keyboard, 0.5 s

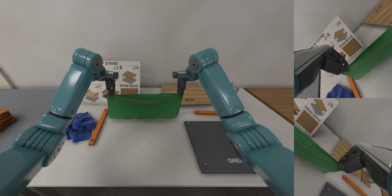R 169 309 477, -1 100 0, 1 0 100, 0, tips 15 37 125, 21 50 125, 5 49 124. L -180 309 477, -1 100 0, -1 0 -100, 0, tips 15 -39 124, 21 -53 125, 3 -49 125. Base. Head 0 36. Camera 507, 0 58 81, 100 0 0

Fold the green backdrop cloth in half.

R> a1 f58 s68 L> f58 s69
